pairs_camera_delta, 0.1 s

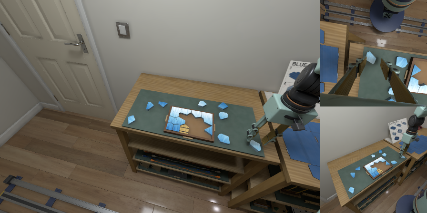R 461 149 677, -3 67 74, -97 -19 14, 59. Camera 675, 0 -68 -73

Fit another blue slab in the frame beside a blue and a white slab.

position x=+9 y=+6 z=-4 rotation rx=-1.0 ry=+3.2 rz=+1.2
